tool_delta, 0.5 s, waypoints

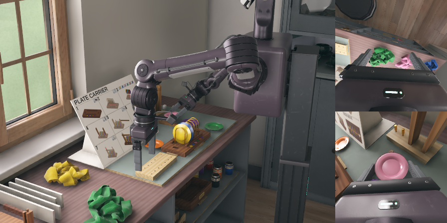R 36 918 2319, -74 60 -30, -29 11 95, 93. L -68 687 1350, 0 100 0, -31 0 -95, 110. Base. Camera 973, 0 36 93, 100 0 0

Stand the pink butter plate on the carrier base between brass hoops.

R539422478507485576495 L500500500500500500500 B500500500
